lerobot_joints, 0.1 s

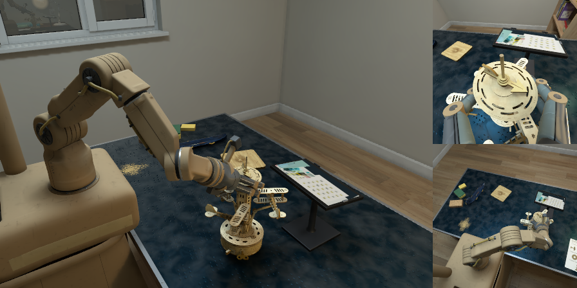R joints 62 44 97 59 64 -60, 398 -259 958, 81 17 -56, 21 -98 0, 61, tips 0 -38 122, 10 39 123, -10 36 123. Torso joints 447. Camera -6 -786 1399, 47 76 -46, 85 -53 -1
{"j1.pos": 62.5, "j2.pos": 43.8, "j3.pos": 97.2, "j4.pos": 59.5, "j5.pos": 64.3, "j6.pos": -59.6, "grip.pos": 58, "thumb_x.pos": 0.0, "thumb_y.pos": -38.0, "thumb_z.pos": 122.3, "index_x.pos": 9.7, "index_y.pos": 38.6, "index_z.pos": 123.3, "middle_x.pos": -9.7, "middle_y.pos": 36.4, "middle_z.pos": 123.5, "t1.pos": 447.0}

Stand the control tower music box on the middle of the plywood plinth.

{"j1.pos": 61.8, "j2.pos": 39.5, "j3.pos": 105.4, "j4.pos": 62.2, "j5.pos": 63.6, "j6.pos": -64.2, "grip.pos": 44, "thumb_x.pos": 0.0, "thumb_y.pos": -34.4, "thumb_z.pos": 122.3, "index_x.pos": 9.7, "index_y.pos": 35.8, "index_z.pos": 123.4, "middle_x.pos": -9.7, "middle_y.pos": 32.2, "middle_z.pos": 123.2, "t1.pos": 447.1}
